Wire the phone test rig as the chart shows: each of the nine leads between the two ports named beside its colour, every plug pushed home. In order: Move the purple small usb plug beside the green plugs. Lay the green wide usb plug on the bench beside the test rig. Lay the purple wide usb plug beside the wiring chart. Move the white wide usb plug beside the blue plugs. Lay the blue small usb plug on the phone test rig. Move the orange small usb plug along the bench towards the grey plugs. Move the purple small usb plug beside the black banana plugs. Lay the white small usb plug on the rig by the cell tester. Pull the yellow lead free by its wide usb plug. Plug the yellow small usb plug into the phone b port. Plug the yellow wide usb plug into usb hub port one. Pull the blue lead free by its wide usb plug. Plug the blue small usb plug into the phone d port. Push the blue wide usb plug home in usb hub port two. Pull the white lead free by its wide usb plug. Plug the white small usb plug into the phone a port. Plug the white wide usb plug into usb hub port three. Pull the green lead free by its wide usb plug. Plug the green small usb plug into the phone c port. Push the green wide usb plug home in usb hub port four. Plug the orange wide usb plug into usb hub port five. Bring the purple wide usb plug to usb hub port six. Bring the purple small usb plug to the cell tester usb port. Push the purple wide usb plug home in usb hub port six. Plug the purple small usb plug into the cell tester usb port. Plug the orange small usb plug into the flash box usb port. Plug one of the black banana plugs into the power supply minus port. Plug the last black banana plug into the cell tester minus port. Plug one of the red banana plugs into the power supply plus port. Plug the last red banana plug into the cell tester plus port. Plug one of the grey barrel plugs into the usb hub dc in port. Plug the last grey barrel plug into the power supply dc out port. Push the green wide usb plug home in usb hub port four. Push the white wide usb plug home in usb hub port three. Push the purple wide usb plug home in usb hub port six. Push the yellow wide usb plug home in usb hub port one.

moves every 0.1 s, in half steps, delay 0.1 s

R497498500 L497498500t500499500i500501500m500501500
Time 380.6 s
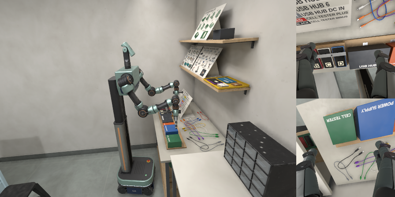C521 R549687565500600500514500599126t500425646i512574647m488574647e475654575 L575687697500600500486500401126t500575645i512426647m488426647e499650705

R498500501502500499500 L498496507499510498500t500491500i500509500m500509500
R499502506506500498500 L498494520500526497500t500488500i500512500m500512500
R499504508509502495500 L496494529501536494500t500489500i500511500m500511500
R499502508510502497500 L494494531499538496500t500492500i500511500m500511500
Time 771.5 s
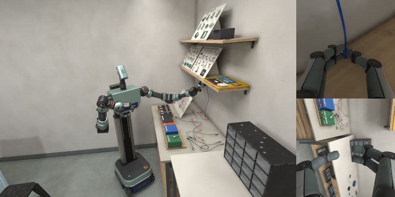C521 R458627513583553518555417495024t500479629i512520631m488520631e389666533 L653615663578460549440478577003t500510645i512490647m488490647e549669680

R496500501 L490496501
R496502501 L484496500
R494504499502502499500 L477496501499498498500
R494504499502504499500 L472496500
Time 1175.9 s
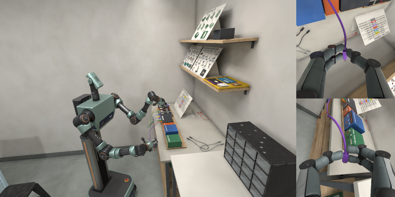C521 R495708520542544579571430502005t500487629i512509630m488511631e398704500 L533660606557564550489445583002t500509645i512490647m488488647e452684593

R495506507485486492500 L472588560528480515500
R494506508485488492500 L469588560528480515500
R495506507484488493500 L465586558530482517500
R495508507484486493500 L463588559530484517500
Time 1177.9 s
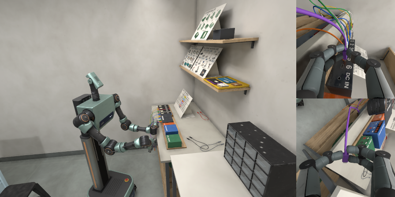C521 R493714523525571566541430559005t500487629i512508630m488511631e407699508 L507731650519516597507401515002t500509645i512490647m488488647e421714620

hold
R499498498 L499496498
R497498497 L500496497
hold
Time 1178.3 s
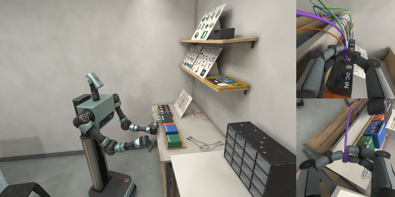C521 R493714523524571567542430559005t500487629i512508630m488511631e407699508 L507731650519516597507401515002t500509645i512490647m488488647e421714620

L499498498
hold
hold
hold
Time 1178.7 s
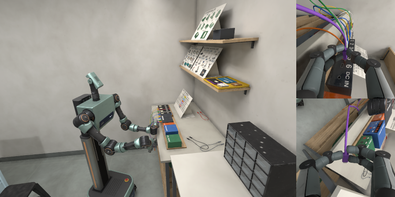C521 R493714523525571567541430559005t500487629i512508630m488511631e407699508 L508731649519516597507401515002t500509645i512490647m488488647e422713620

hold
hold
hold
hold
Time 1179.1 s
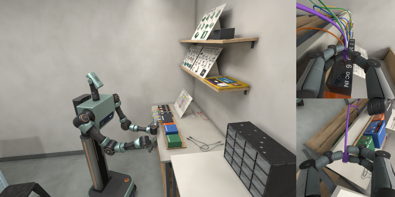C521 R493714523525571567542430559005t500487629i512508630m488511631e407699508 L508731649519516597507401515002t500509645i512490647m488488647e422713620

hold
hold
hold
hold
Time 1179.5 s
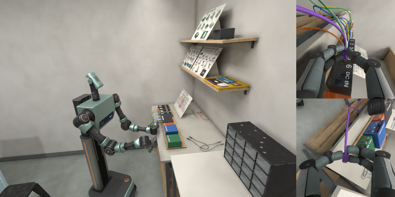C521 R493714523524571567542430559005t500487629i512508630m488511631e407699508 L508731649519516597507401515002t500509645i512490647m488488647e422713620

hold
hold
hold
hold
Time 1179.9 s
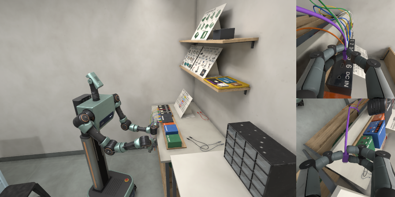C521 R493714523525571567542430559005t500487629i512508630m488511631e407699508 L508731649519516597507401515002t500509645i512490647m488488647e422713620

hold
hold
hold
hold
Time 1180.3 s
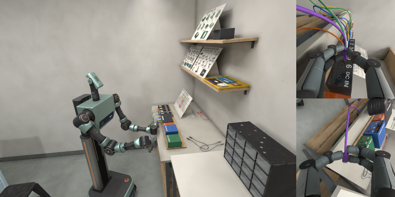C521 R493714523525571567542430559005t500487629i512508630m488511631e407699508 L508731649519516597507401515002t500509645i512490647m488488647e422713620

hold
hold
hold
L510502502
L521506503500502503500
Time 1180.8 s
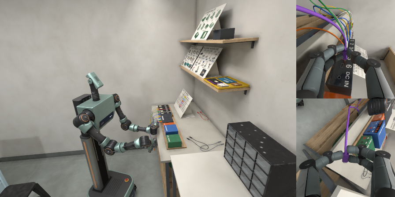C521 R493714523525571567542430559005t500487629i512508630m488511631e407699508 L508731649519516597507401515002t500509645i512490647m488488647e422713620

L527508504499504506500
L527510504499504506500
L515504503498502504500
hold
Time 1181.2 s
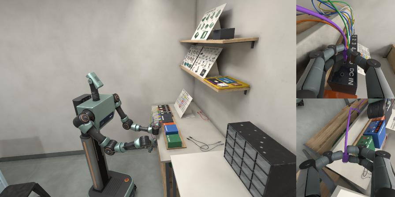C521 R493714523525571566542430559005t500487629i512508630m488511631e407699508 L514733650521517596511402515002t500509645i512490647m488488647e426712620

hold
L497498500
hold
hold
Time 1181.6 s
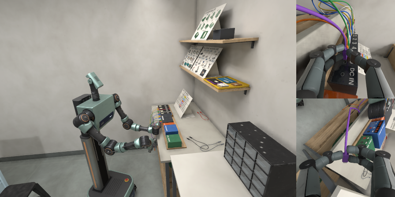C521 R493714523525571567542430559005t500487629i512508630m488511631e407699508 L514733650521518596511402515002t500509645i512490647m488488647e427711620

hold
hold
hold
hold
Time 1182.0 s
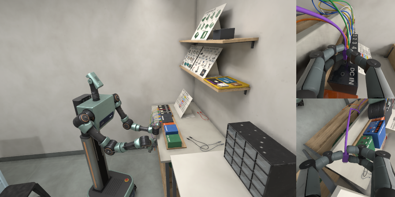C521 R493714523524571567542430559005t500487629i512508630m488511631e407699508 L514733650521518596511402515002t500509645i512490647m488488647e427711620

hold
hold
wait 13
L500498500
L504498499
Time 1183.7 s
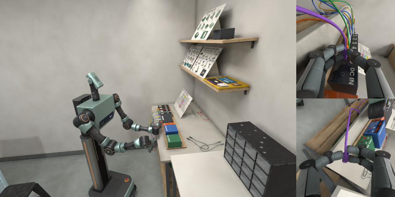C521 R493714523525571567542430559005t500487629i512508630m488511631e407699508 L514733650521518596511402515002t500509645i512490647m488488647e427711620

L507498499
L507498499
L507498499497500500500
L510496499494500499500
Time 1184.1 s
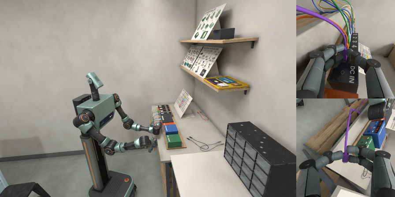C521 R493714523525571567542430559005t500487629i512508630m488511631e407699508 L515733650521518596511402516002t500509645i512490647m488488647e429711619

L510498499502500499500t500485492i500513494m500513494
L510500499510502499500t500483491i500515494m500515494
L507500499507502499500t500481490i500516493m500516493
L503498500497502500500
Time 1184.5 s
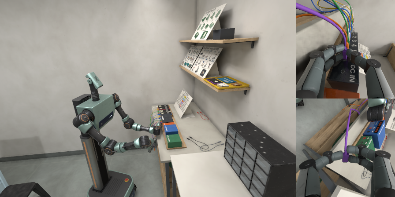C521 R493714523525570567541430559005t500487629i512508630m488511631e407699508 L516733650520515597511401513002t500508645i512490647m488489647e430710619

hold
hold
hold
hold
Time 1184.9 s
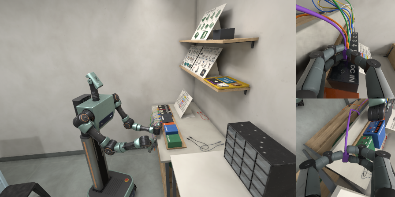C521 R493714523525571567541430559005t500487629i512508630m488511631e407699507 L516733650520517596511402515002t500508645i512490647m488489647e430710619

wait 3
L500498500t500482490i500515493
Lt500490495i500509496m500510496
L500496500494500499500t500501499i500500499m500501499
L499496498492502499500t500507500i500495500m500497500
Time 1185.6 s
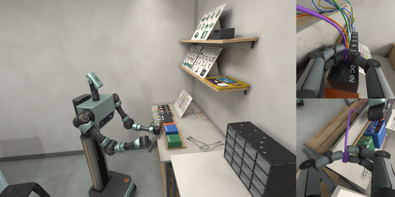C521 R493714523525571567542430559005t500487629i512508630m488511631e407699507 L516733650521517596511402515002t500509645i512490647m488488647e430710619

L497496503493506498500t500508500i500495500m500496499
L497498505497508497500t500507500i500495500
L495498507499510496500t500503500i500498500m500498500
L494498505500510497500
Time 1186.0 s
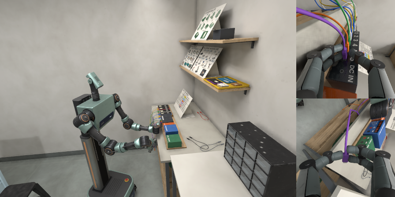C521 R493714523524571567542430559005t500487629i512509630m488511631e407699508 L516733650524521595511402519014t500516645i512485646m488485646e427711621

L495500504500508497500t500499500
Lm500501500
Lm500501500
hold
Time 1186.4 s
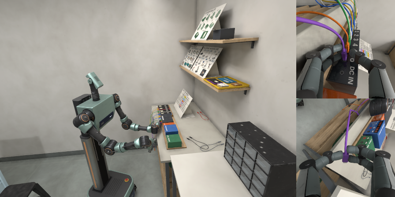C521 R493714523525571567542430559005t500487629i512509630m488511631e407699508 L516733651529521593510402518015t500517645i512484646m488484647e424713622

hold
L497496500
hold
L497498500
hold
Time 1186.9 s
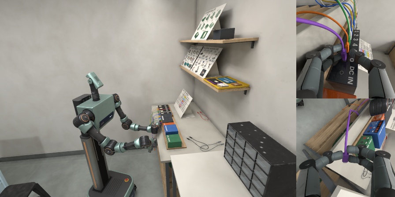C521 R493714523525571567542430559005t500487629i512509630m488511631e407699508 L516733651529520593510402518015t500516645i512484646m488485647e424713622

hold
L497498500503498500500t500496500i500505500m500505500
L497500500504496502500
L499498498506498501500i500505500m500505500
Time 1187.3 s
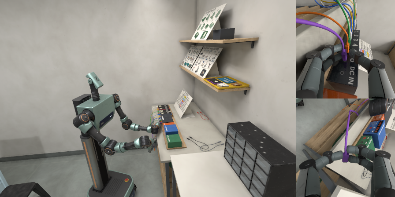C521 R493714523525571567542430559005t500487629i512509630m488511631e407699508 L516733651528519594510402517011t500515645i512486647m488486647e424713622

L499498498506500501500t500496501i500505500m500499500
Li500505500
Lt500498500i500505500
Lt500495498i500504498m500506498
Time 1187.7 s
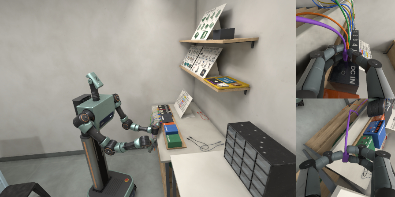C521 R493714523525571567542430559005t500487629i512509630m488511631e407699508 L516733651528517595511402515006t500511646i512490647m488487647e425712621

Lt500488494i500510495m500513496
L501496502501502502500t500482491i500514493m500517494
Lt500481490i500515493m500516493
hold
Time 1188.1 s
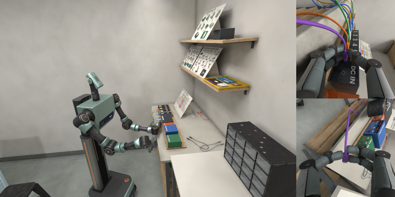C521 R493714523524571567542430559005t500487629i512508630m488511631e407699508 L516733651528517594511402514002t500510645i512492646m488490646e425712621

hold
hold
hold
hold
